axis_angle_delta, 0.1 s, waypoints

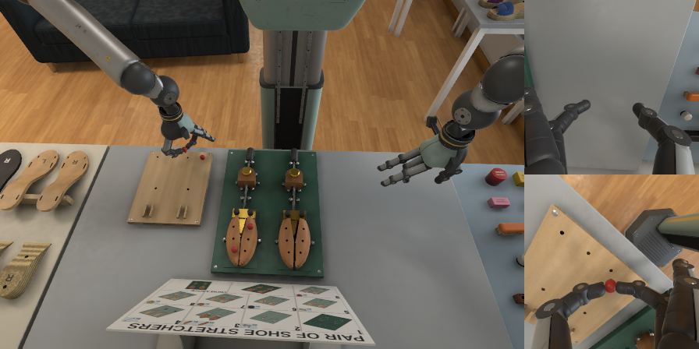R 225 -334 40, 1 0 -100, -71 70 0, 12, tips 0 -17 129, 23 90 139, 0 12 130, -23 90 139. L 373 324 138, 0 0 -100, -2 100 0, 62, tips 0 41 145, 23 -102 129, 0 -39 146, -23 -102 129. Base. Camera 814 -42 775, -57 -5 -82, -5 100 -2

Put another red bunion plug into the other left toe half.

right position: 1.0 1.4 3.3; rotation: -0.06 0.71 -0.70 0.7; gripper: 0.0; thumb: 0.0 0.3 -0.2; index: 0.0 -0.4 0.2; middle: 0.0 -0.5 -0.2; ring: 0.0 -0.1 0.1
left position: 0.0 0.1 0.0; gripper: 6.3; thumb: 0.0 0.0 0.0; index: 0.0 0.0 0.0; middle: 0.0 -0.1 0.0; ring: 0.0 0.0 0.0
base: 0.0 0.0 0.0
